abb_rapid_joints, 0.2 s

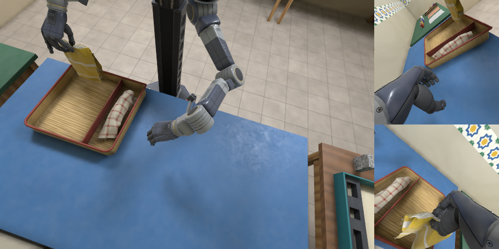R joints 75 88 -62 131 76 -91 51, 387 -239 262, 1 0 -100, 100 1 1, 1, tips 14 27 123, 21 43 123, 4 45 124, -12 47 122, -28 90 109. L joints 42 67 -58 64 88 -90 -63, 560 230 141, 0 0 -100, -21 98 0, 50, tips 15 -14 125, 21 -80 125, 4 -80 125, -12 -80 122, -28 -82 109. Torso joints 540. Base. Camera 815 347 817, -45 -6 -89, -31 95 9
T_ROB_R: MoveAbsJ [74.8,87.5,-61.9,130.7,76.1,-90.5,51.5], vmax, fine, tool0;
T_ROB_R: g_MoveTo 1.3;
T_ROB_R: Set_thumb [14.1,27.4,123.3];
T_ROB_R: Set_index [20.9,42.9,122.9];
T_ROB_R: Set_middle [3.8,44.6,124.3];
T_ROB_R: Set_ring [-12.2,46.7,121.8];
T_ROB_R: Set_little [-27.7,90.1,108.9];
T_ROB_L: MoveAbsJ [42.4,67.5,-57.6,63.6,88.2,-90.3,-63.3], vmax, fine, tool0;
T_ROB_L: g_MoveTo 50.3;
T_ROB_L: Set_thumb [15.1,-14.3,124.6];
T_ROB_L: Set_index [21.2,-79.5,125.3];
T_ROB_L: Set_middle [3.6,-79.7,124.9];
T_ROB_L: Set_ring [-12.4,-79.8,121.6];
T_ROB_L: Set_little [-27.6,-81.8,108.9];
Set_torso [540.4];
Set_base [0.0,0.0,0.0];

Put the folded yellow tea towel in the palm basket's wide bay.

T_ROB_R: MoveAbsJ [75.2,82.4,-71.4,131.3,66.7,-86.2,50.9], vmax, fine, tool0;
T_ROB_R: g_MoveTo 0.0;
T_ROB_R: Set_thumb [16.1,38.3,120.5];
T_ROB_R: Set_index [20.0,38.6,121.2];
T_ROB_R: Set_middle [4.1,43.4,123.2];
T_ROB_R: Set_ring [-12.2,47.4,121.8];
T_ROB_R: Set_little [-27.5,90.3,109.0];
T_ROB_L: MoveAbsJ [42.4,67.4,-57.7,63.4,88.1,-90.2,-63.5], vmax, fine, tool0;
T_ROB_L: g_MoveTo 50.8;
T_ROB_L: Set_thumb [15.1,-14.2,124.6];
T_ROB_L: Set_index [21.3,-79.9,125.2];
T_ROB_L: Set_middle [3.6,-79.8,124.9];
T_ROB_L: Set_ring [-12.4,-80.2,121.6];
T_ROB_L: Set_little [-27.5,-82.0,108.9];
Set_torso [542.1];
